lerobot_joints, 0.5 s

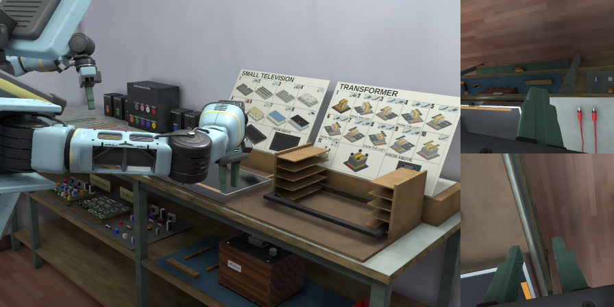R joints 112 42 -74 75 81 -98 -58, 612 -317 888, 0 0 -100, -100 1 0, 33. L joints 134 50 -82 93 116 -97 26, 511 232 1048, -8 -32 -94, 39 86 -33, 0. Torso joints 357. Base. Camera -333 -1208 1353, 70 66 -28, 69 -72 3
{"right_j1.pos": 112.0, "right_j2.pos": 41.8, "right_j3.pos": -73.8, "right_j4.pos": 75.3, "right_j5.pos": 81.0, "right_j6.pos": -98.4, "right_j7.pos": -57.6, "right_grip.pos": 30, "left_j1.pos": 133.7, "left_j2.pos": 49.9, "left_j3.pos": -81.7, "left_j4.pos": 93.5, "left_j5.pos": 116.4, "left_j6.pos": -96.7, "left_j7.pos": 25.6, "left_grip.pos": 0, "t1.pos": 356.8, "forward.pos": 0.0, "left.pos": 0.0, "turn_left.pos": 0.0}

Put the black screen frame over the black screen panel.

{"right_j1.pos": 111.9, "right_j2.pos": 41.9, "right_j3.pos": -73.8, "right_j4.pos": 75.2, "right_j5.pos": 81.0, "right_j6.pos": -98.4, "right_j7.pos": -57.7, "right_grip.pos": 30, "left_j1.pos": 133.7, "left_j2.pos": 49.7, "left_j3.pos": -81.7, "left_j4.pos": 93.4, "left_j5.pos": 116.4, "left_j6.pos": -96.7, "left_j7.pos": 25.6, "left_grip.pos": 0, "t1.pos": 356.8, "forward.pos": 8.8, "left.pos": -15.2, "turn_left.pos": -0.1}
